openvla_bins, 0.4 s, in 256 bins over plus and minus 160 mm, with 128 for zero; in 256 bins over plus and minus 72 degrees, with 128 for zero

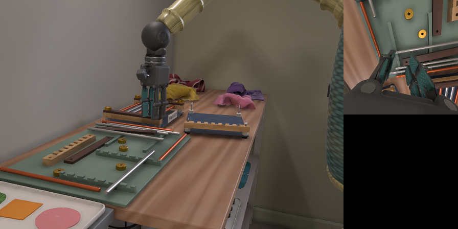R -57 -8 1086, -4 97 24, -69 -20 69, 37. Base. Camera 366, 5 -97 -24

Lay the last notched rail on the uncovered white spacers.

92 131 106 126 178 141 83 128 128 128
